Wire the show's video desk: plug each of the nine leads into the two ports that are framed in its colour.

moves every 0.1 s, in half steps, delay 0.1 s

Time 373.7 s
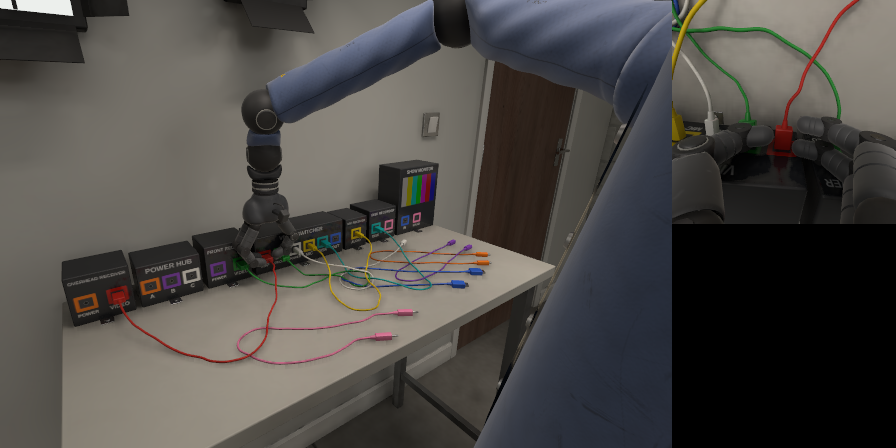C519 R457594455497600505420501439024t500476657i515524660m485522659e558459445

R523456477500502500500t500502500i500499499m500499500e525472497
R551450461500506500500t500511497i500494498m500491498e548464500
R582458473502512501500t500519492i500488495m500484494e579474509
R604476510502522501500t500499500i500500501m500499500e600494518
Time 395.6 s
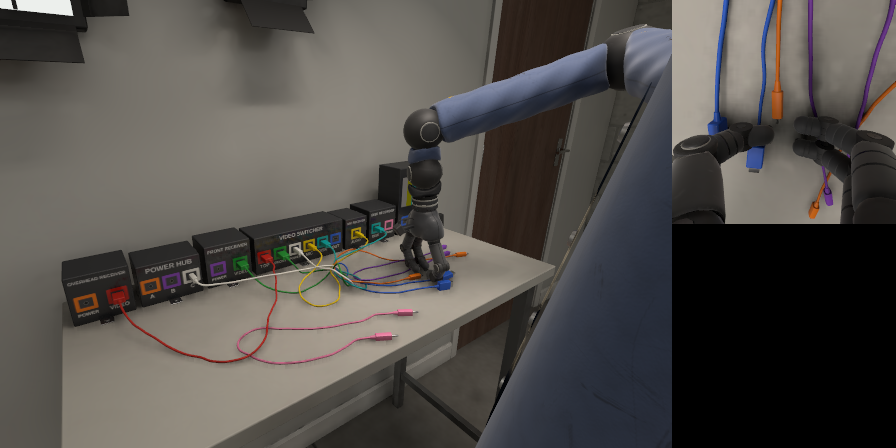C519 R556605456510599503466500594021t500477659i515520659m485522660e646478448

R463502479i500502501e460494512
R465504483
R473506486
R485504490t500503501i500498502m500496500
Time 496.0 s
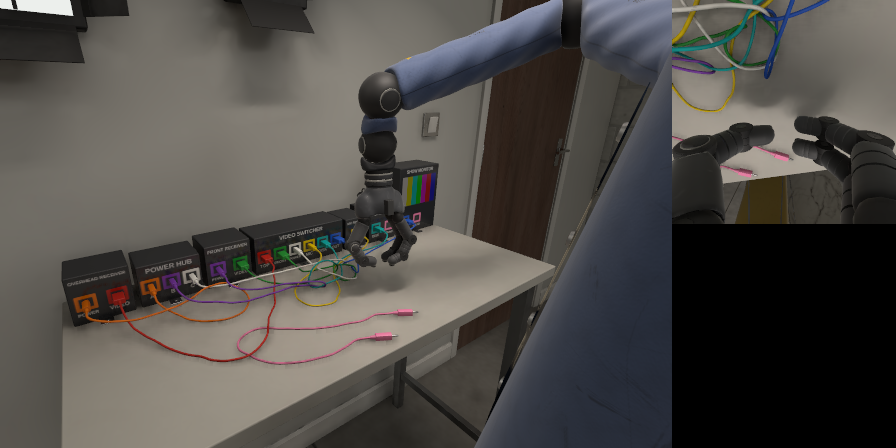C519 R525587435507599492590498543021t500477659i515521660m485521660e618458449

R514502460498432499500e488492499
R511500463497432500500e491492498
R511500463497432500500e491490498
R512502459499434502500e491492498
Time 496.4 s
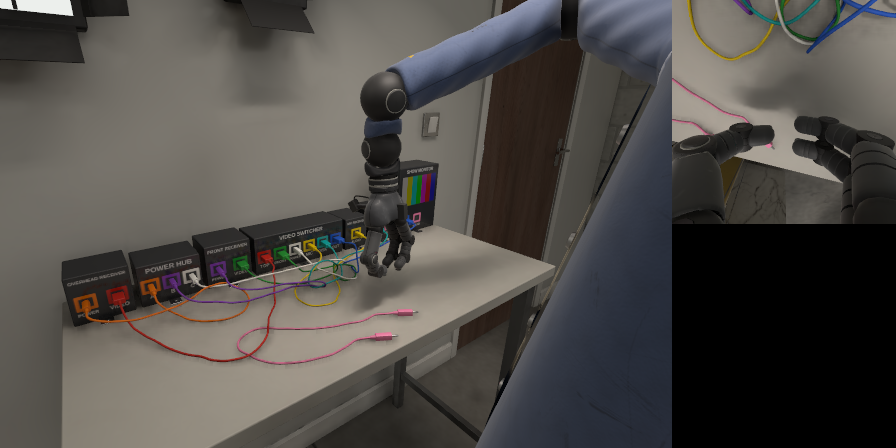C519 R527588427509599495558499582021t500477659i515521660m485521660e615454449

R513508457498436499500
R515514456498442499500
R516520454498452499500
R514522460500466500500
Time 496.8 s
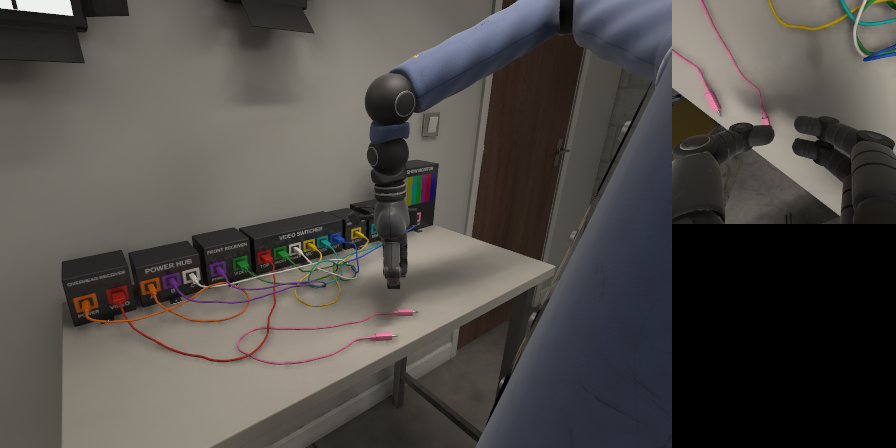C519 R530590419511599499515500599021t500477659i515521660m485521660e612453449

R510520467500476500500
R506512479
R502502491
hold
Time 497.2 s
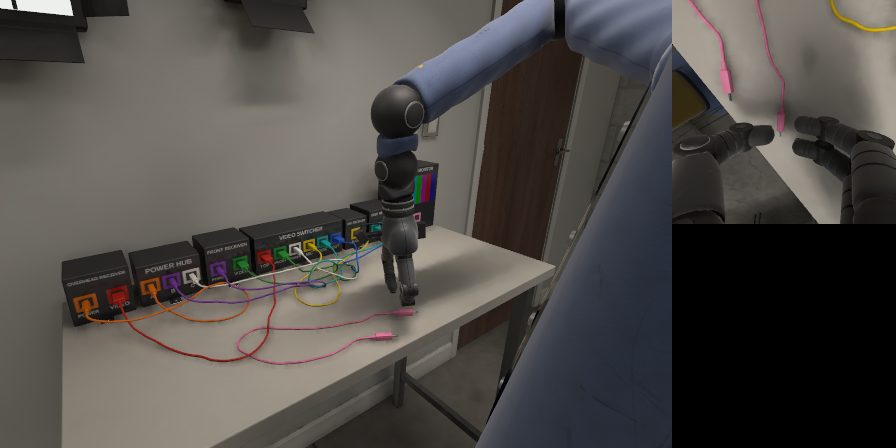C519 R533594413511599501496500600021t500477659i515521660m485521660e609455450

hold
R499516494500498500500e499512504
R499536492499496502500e495524509
R499544492e493536512
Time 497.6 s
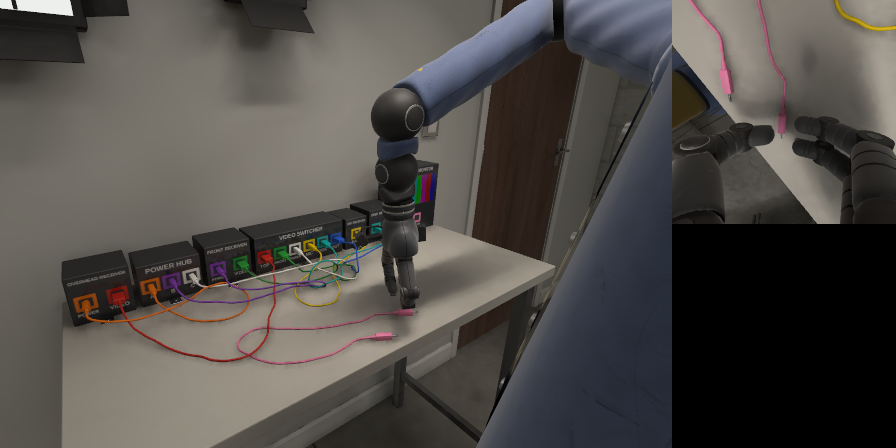C519 R533597412511599500495500600021t500477659i515521660m485521660e608455450

R498538496e500550516
R501530496e506556515
R500520497e513546513
R500510497e508530506
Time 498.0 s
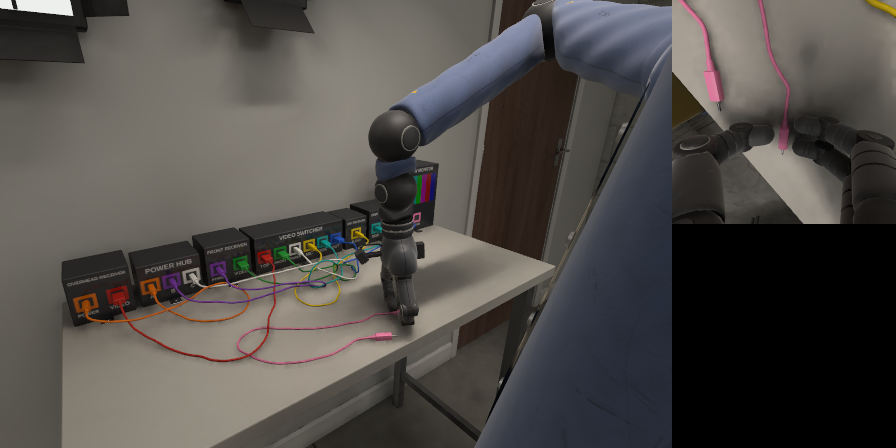C519 R533605412510599500494501600021t500477659i515521659m485521660e607464453

Rt500506500i500497501m500496500
Rm500495500
Ri500497502m500495500
Rt500503501i500497502m500495500
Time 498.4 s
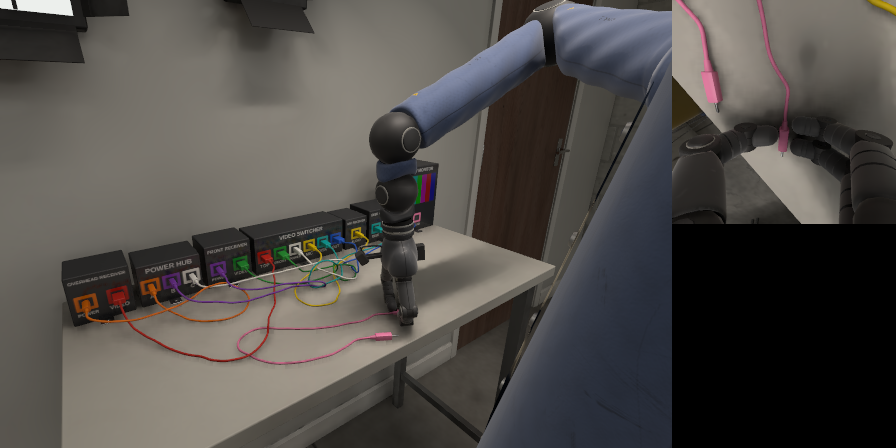C519 R533605412510600500494500600012t500483658i515518658m485518660e608467453

Rm500495500
Rt500502501i500497502m500495500
Rt500497501i500497502m500500499
R501504496t500498500i500502501m500499499
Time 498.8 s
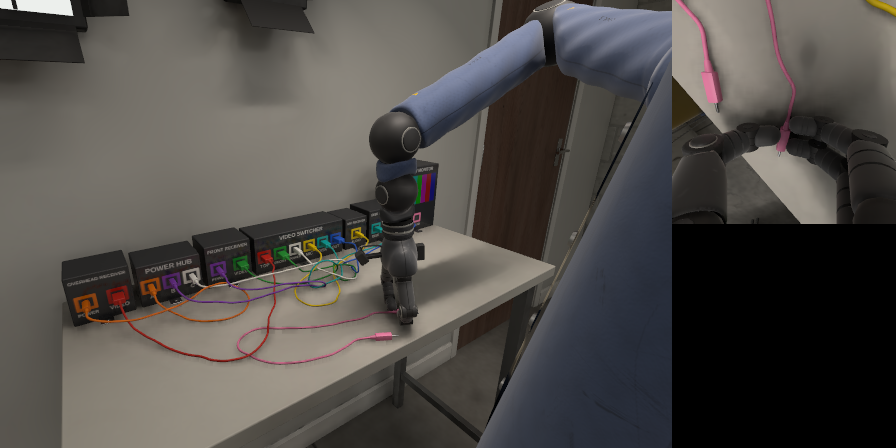C519 R533605412510600500494500600007t500485658i515515658m485513661e608467453

Rt500507496i500497499m500493496
Rt500516491i500491496m500486493
Rt500521487i500485493m500482490
Ri500485493m500481490
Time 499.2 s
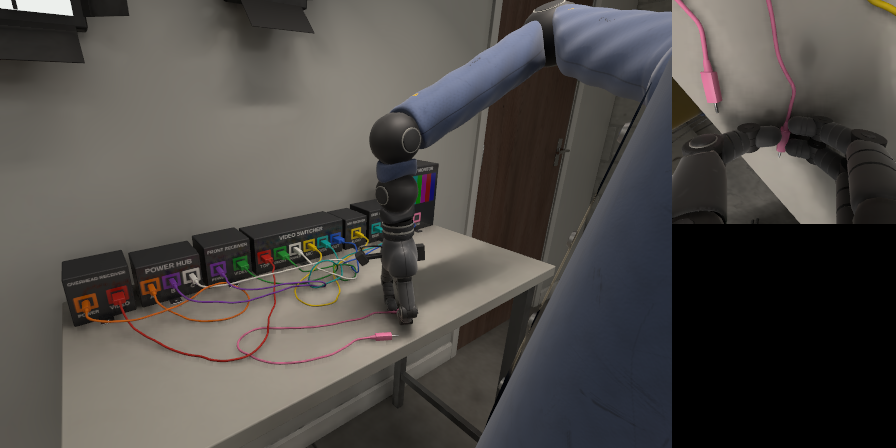C519 R533605412510600500494500600004t500486657i515513657m485512659e608467453

Rt500520487i500485493
hold
hold
hold
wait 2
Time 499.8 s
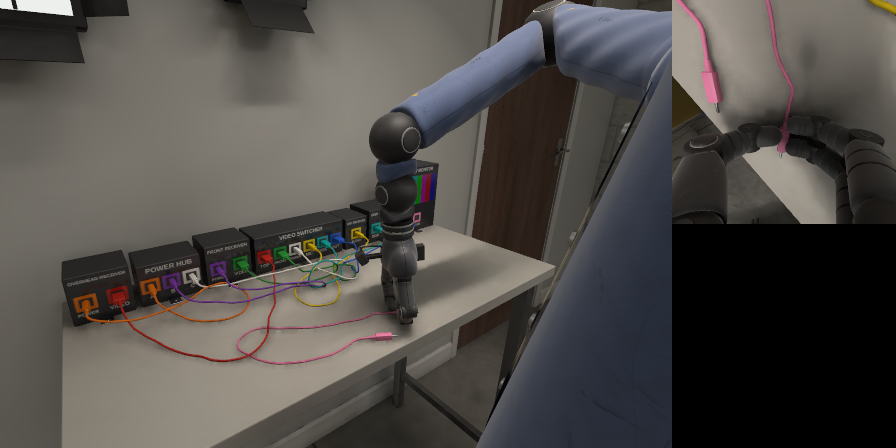C519 R533605412510600500494501600003t500486657i515512657m485512659e608467453

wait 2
R501490496
R501476496
R500460497t500521485i500485492m500480488
R500448497
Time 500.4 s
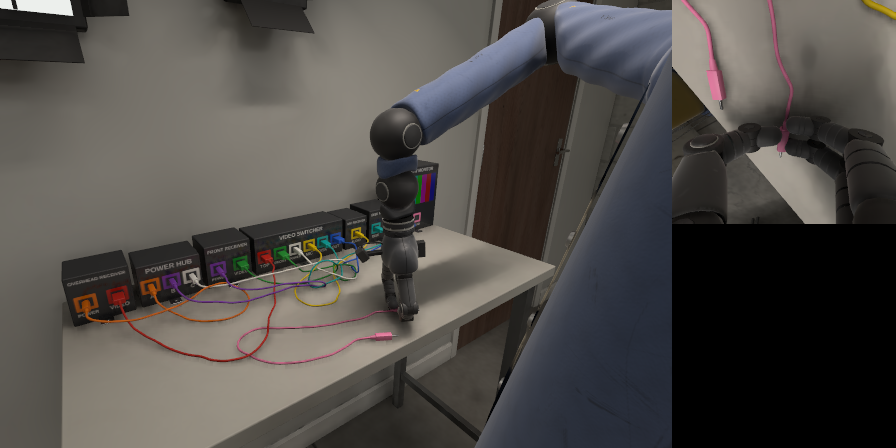C519 R533602412510599500494501600003t500486658i515512658m485512660e609466453

R500452497
R500460497e513474490
R500478497
hold
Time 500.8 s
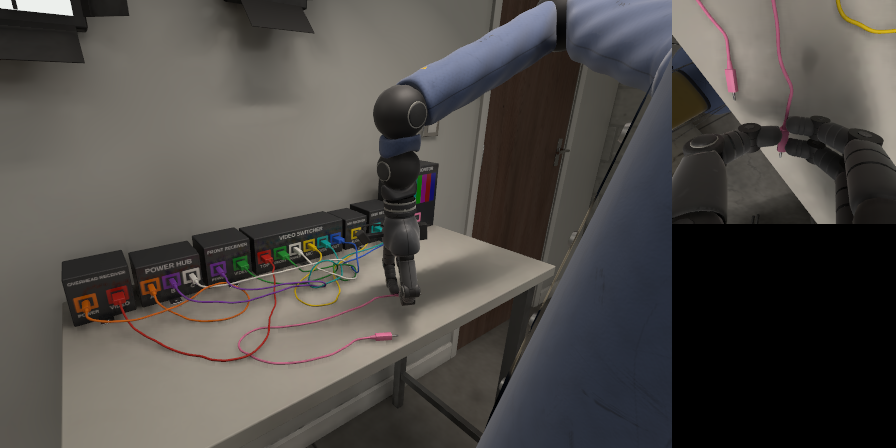C519 R533594412510600500494500600003t500486658i515511658m485512660e612460451

hold
hold
hold
hold
R503482515500510500500
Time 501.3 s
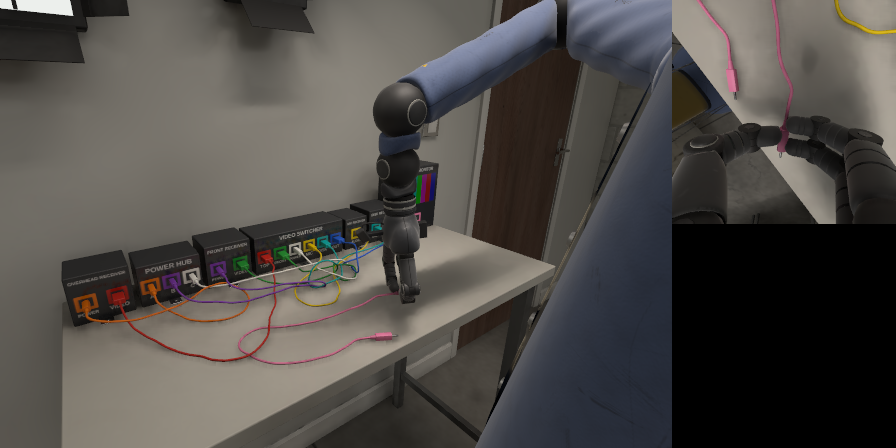C519 R533593412510599500494501600003t500486658i515511658m485512660e612459451

R508464535500522500500
R514452554502540501500
R516452564502556501500
R516460561503566500500e563500488
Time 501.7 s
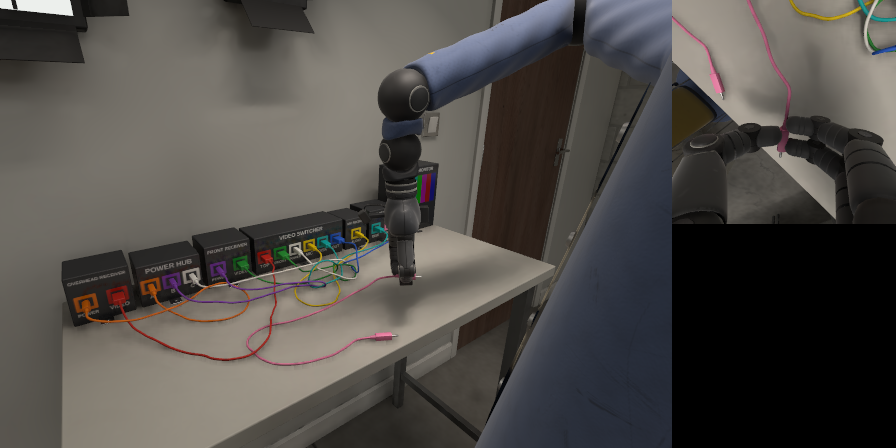C519 R535586420509600498515500599003t500486658i515511658m485512660e620457449

R512470555503570500500e551502490
R509476550504570501500e543506491
R510478549504570501500e542510492
R513478548504568501500e537510491
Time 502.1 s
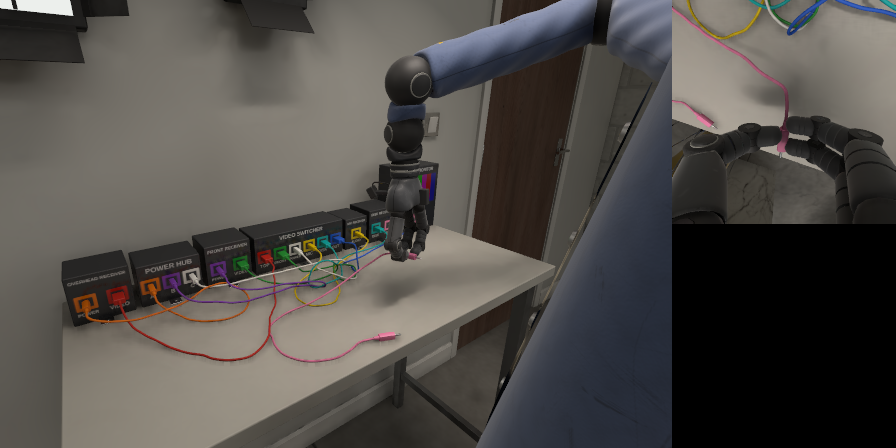C519 R538581432507600495562499579003t500486658i515511658m485512660e631457447

R513478548503568500500
R513480548504570498500
R510480549504570498500
R510482549504570498500e527510495
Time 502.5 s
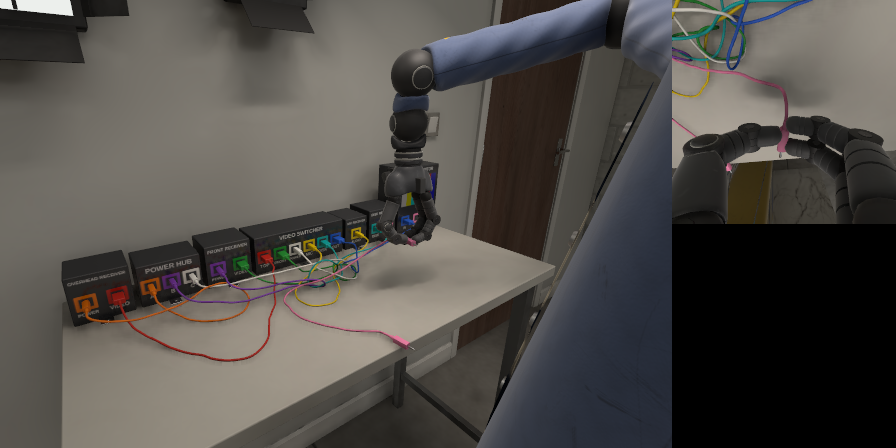C519 R540577443505600494592497538003t500486658i515511658m485512660e639459445

R511484547503570500500e522510494
R511488547504570498500e518510496
R511490547502570497500e516514500
R511492547502568497500e513514500
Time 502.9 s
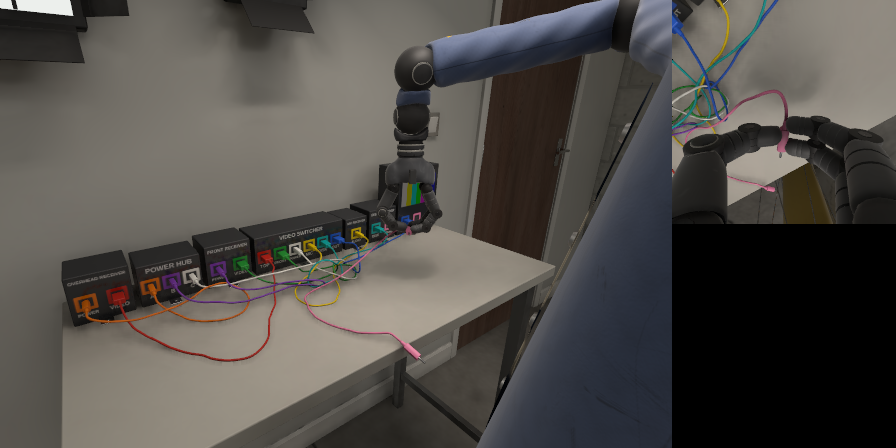C519 R543574454503600494599496488003t500486658i515511658m485512660e643461444

R512494550501568498500e513514500
R512498550501570498500e513514500
R511500547502570497500
R511502547502570497500e503512502
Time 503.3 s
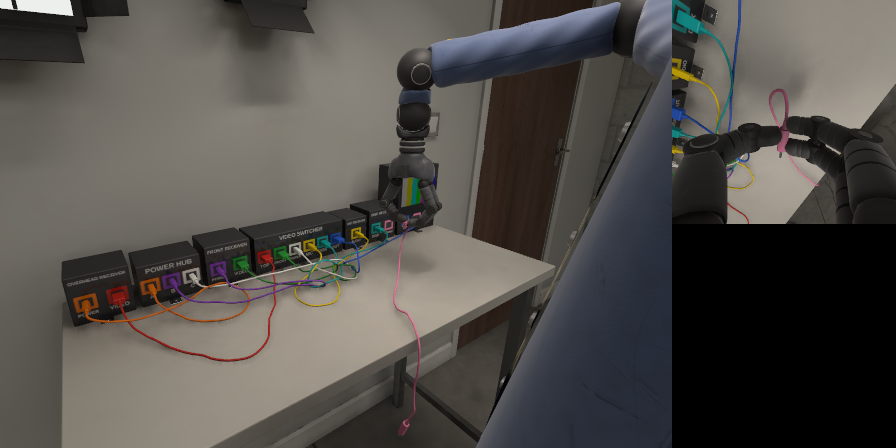C519 R545574465502600493580494441003t500486658i515511658m485512660e646463444

R511504547502570497500e498494499
R513508548500570497500e498494499
R512510550500570497500e498508503
R513514548500570497500e501520506
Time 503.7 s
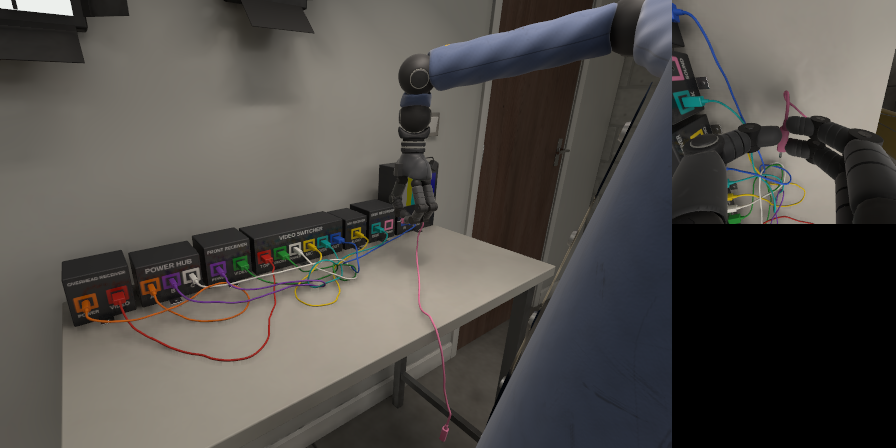C519 R548576476500600492540493409003t500486658i515511658m485512660e645463444

R511514547501570498500e502524507
R511516547500568500500e502526507
R511516547498568499500
R513518548498570499500
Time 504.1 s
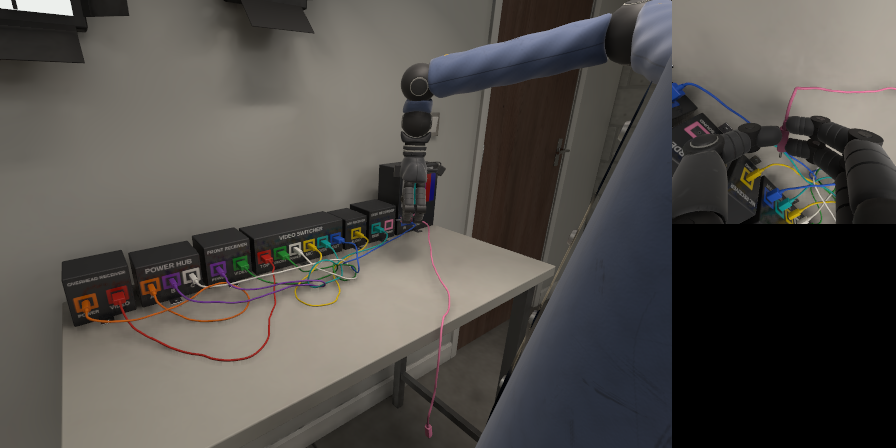C519 R550580487498600492490491401003t500486658i515511658m485512660e646466445

R513516548498570499500
R512518550500570500500e503526505
R509522550500566500500e494524508
R498532552500556500500e479526514
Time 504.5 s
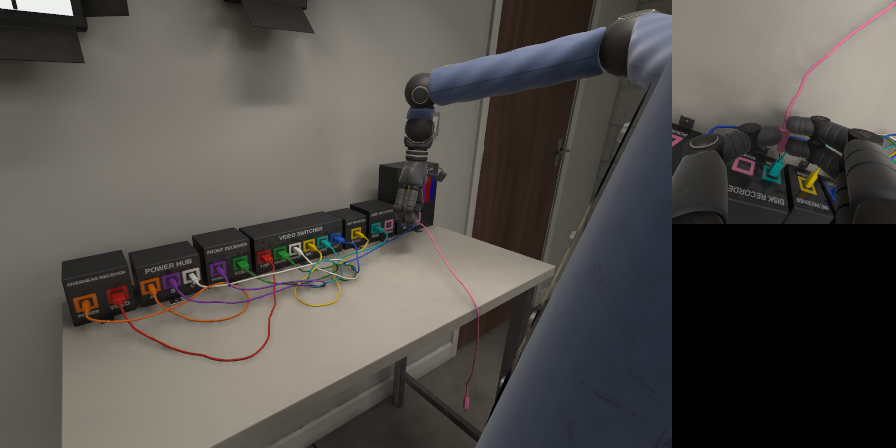C519 R553585498495600492443490419003t500486658i515511658m485512660e646472446

R489542553500542500500
R484540543500524500500
R483530528
R489512511502502501500
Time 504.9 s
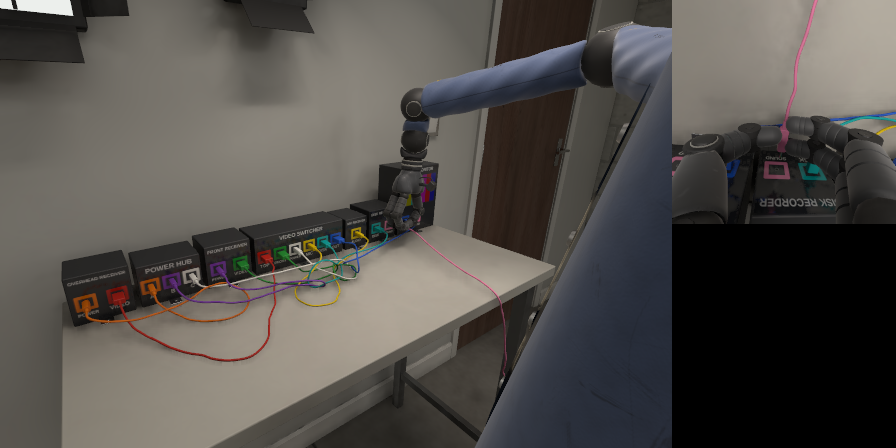C519 R551593508493599492423490436003t500486658i515511658m485512660e640477449

hold
hold
hold
hold
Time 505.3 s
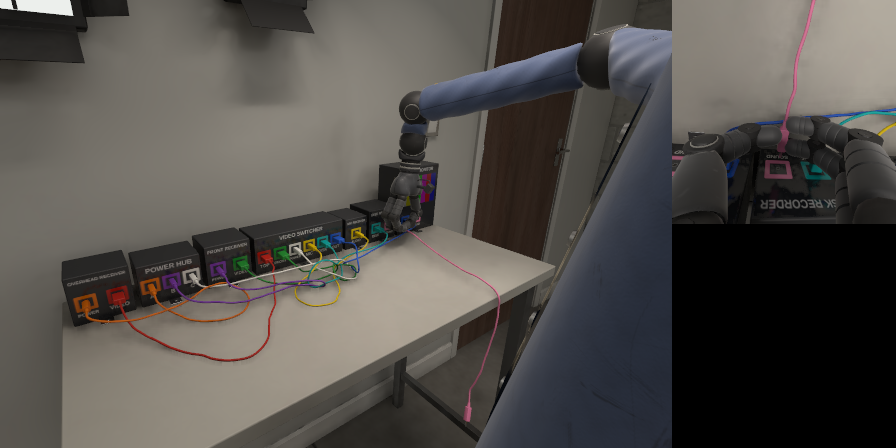C519 R550594509492599493423490437003t500486658i515511658m485512660e639478450

hold
hold
hold
hold
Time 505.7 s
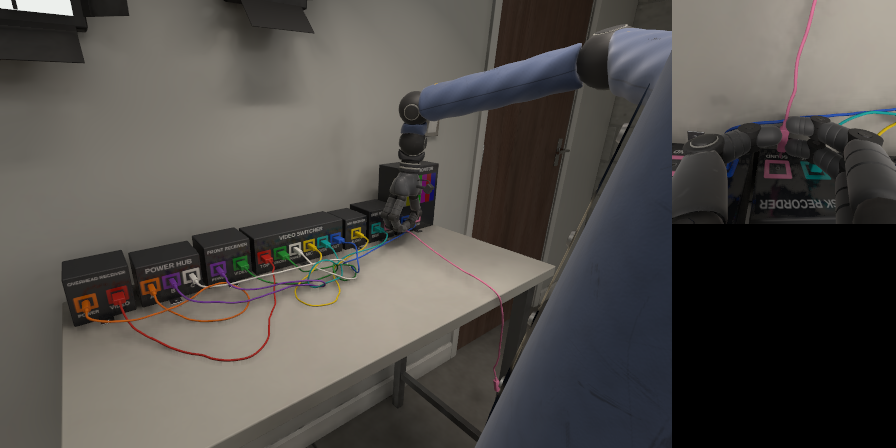C519 R550595509492599493423490437003t500486658i515511658m485512660e639478450

hold
hold
hold
hold
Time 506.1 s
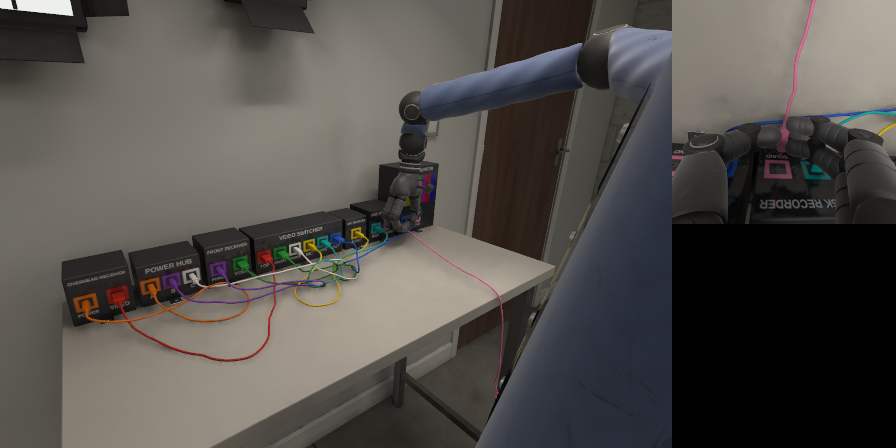C519 R550594509492599493423490437003t500486658i515511658m485512660e639478450

hold
hold
hold
hold
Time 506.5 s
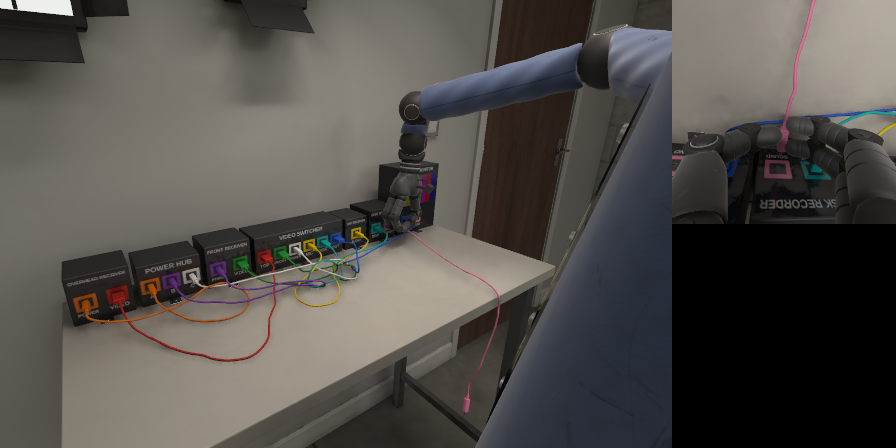C519 R550594509492599493423490437003t500486658i515511658m485512660e639478450

hold
hold
hold
hold
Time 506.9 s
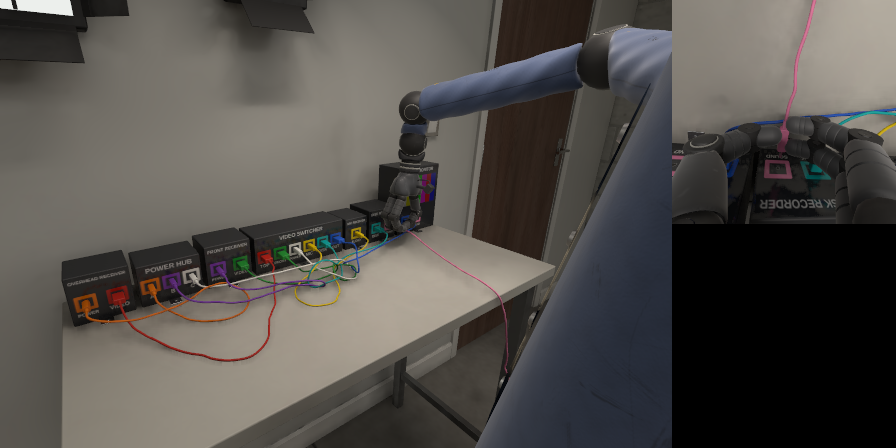C519 R550594509492599493423490437003t500486658i515511658m485512660e639478450

hold
hold
hold
hold
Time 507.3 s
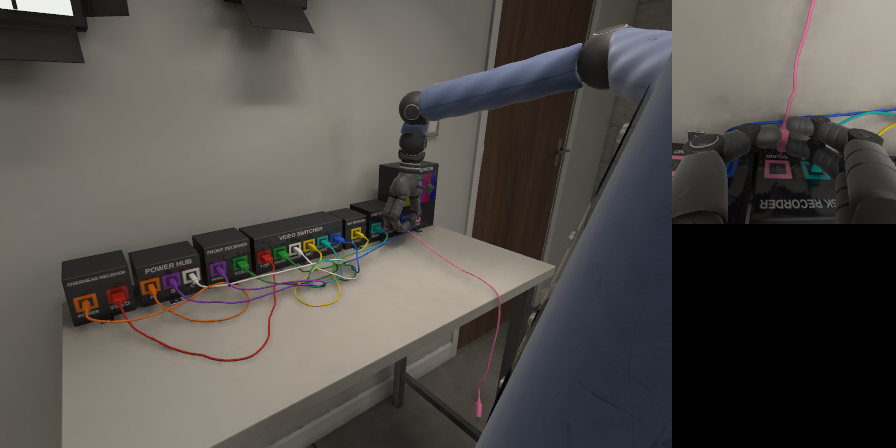C519 R550594509492599493423490437003t500486658i515511658m485512660e639478450

hold
R490496510
R483496522500502500500
R483500522
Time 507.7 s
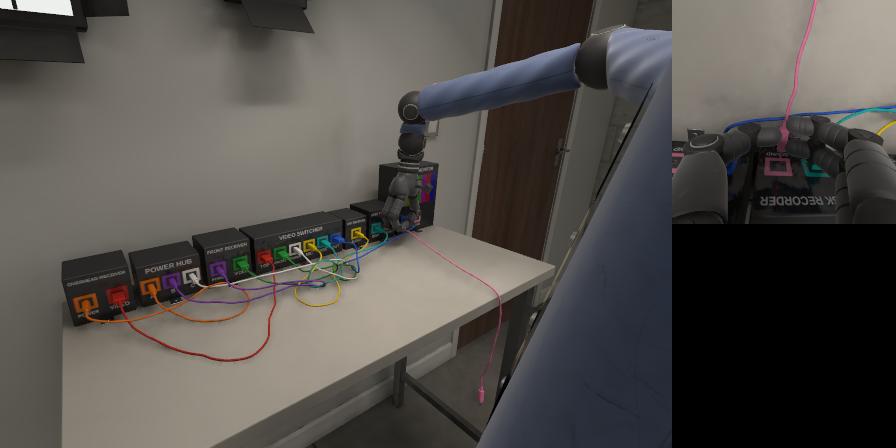C519 R548594511492599493423489437003t500486658i515511658m485512660e638478450

R489504514
R495500506
R495494503
hold
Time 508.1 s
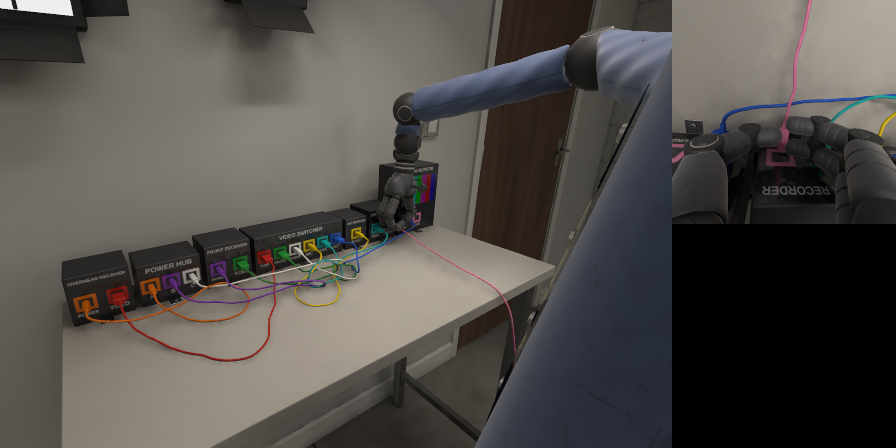C519 R547595514492599492423489437003t500486658i515511658m485512660e634478452

hold
hold
hold
hold
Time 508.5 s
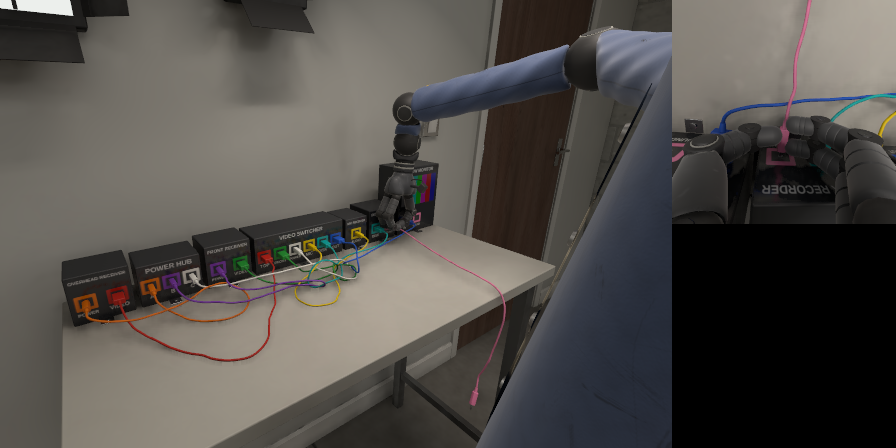C519 R546595514492599493423489437003t500486658i515511658m485512660e633478452

hold
R495496506503500502500
R491494511506502505500t500522484i500484491m500479488
R490494513509502505500
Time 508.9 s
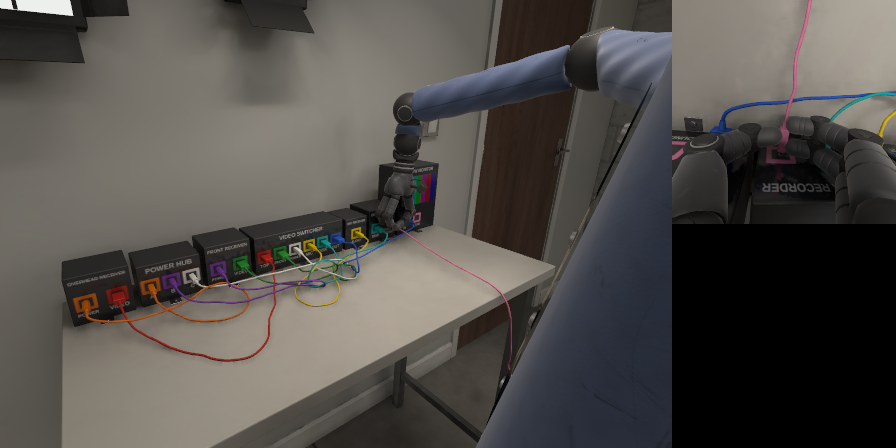C519 R546595515491599494423489437003t500486658i515511658m485512660e634479452

R489492514509500505500
R488490516505500504500
R487490513
R489494511e481496505
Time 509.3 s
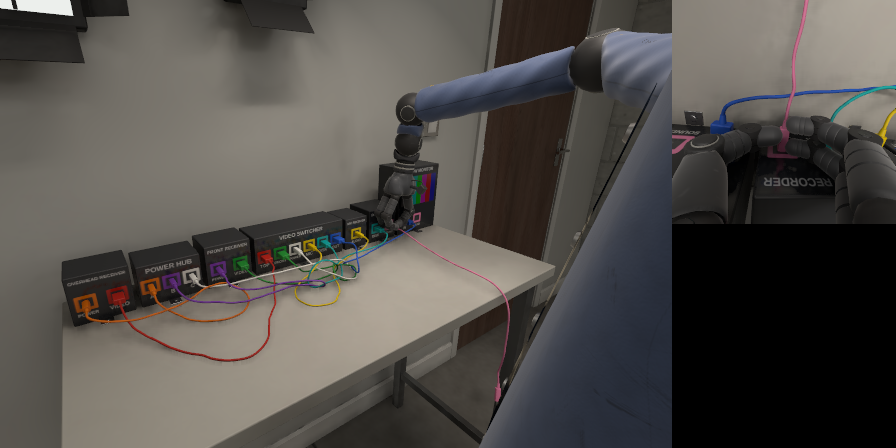C519 R545595516489599497423490437003t500487658i515511658m485512660e635479451

R490496510
R494496508
R498494503
hold
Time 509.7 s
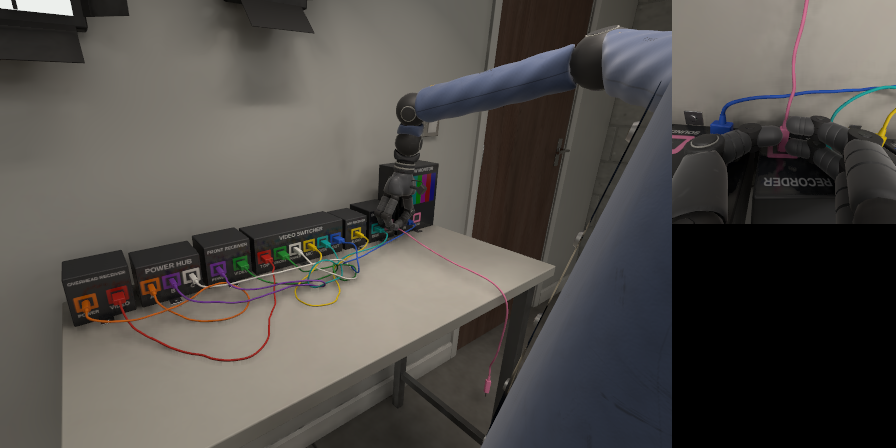C519 R545595516489599498423490437003t500487658i515512658m485512660e635479451

R496494502
hold
hold
hold
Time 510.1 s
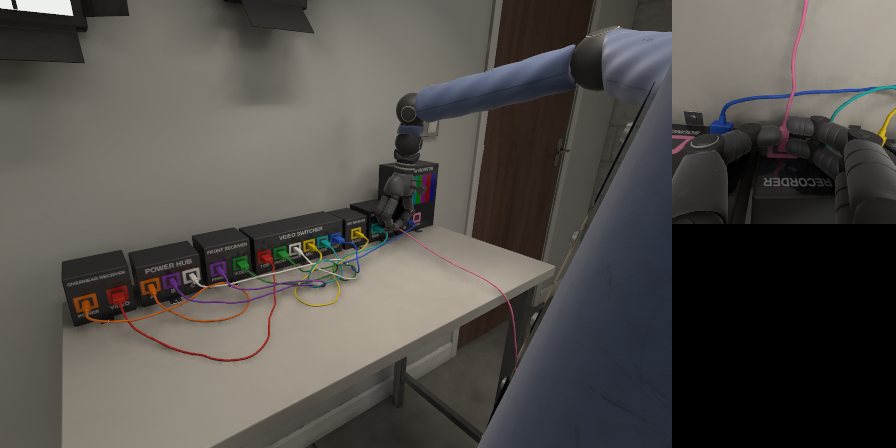C519 R545595516489599498423490437003t500487658i515511658m485512660e636478451

hold
hold
hold
hold
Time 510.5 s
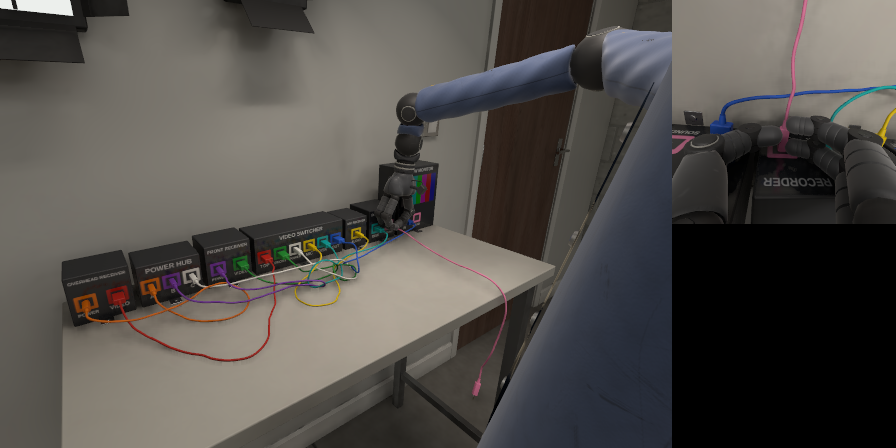C519 R545595516489599498423490437003t500487658i515511658m485512660e636478451

hold
hold
hold
hold
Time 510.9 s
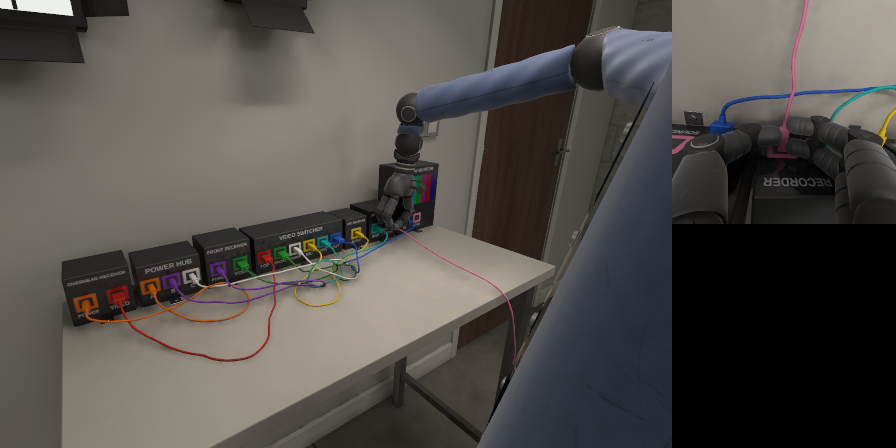C519 R545595516489599498423490437003t500487658i515511658m485512660e636478451

hold
hold
hold
hold
